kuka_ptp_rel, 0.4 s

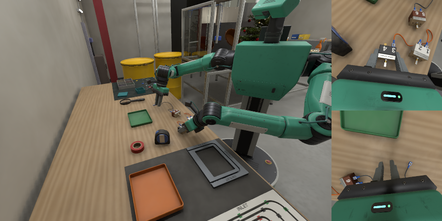R joints -24 69 32 126 64 -96 39, 418 -531 48, 23 -14 -96, -31 -95 6, 18. L joints 67 -3 -74 72 -91 62 -41, 545 -272 24, -19 -67 -71, -96 27 0, 45. Torso joints 545. Camera 1108 10 479, -72 -50 -48, -55 83 -4

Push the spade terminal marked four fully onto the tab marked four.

R: PTP_REL {A1 -6.93, A2 -0.94, A3 10.32, A4 -9.49, A5 7.88, A6 -6.09, A7 17.59}
L: PTP_REL {A1 0.05, A2 0.07, A3 0.07, A4 0.05, A5 0.07, A6 0.06, A7 0.01}
L: GRIP(31.5)
SET_torso({t1 -0.9})
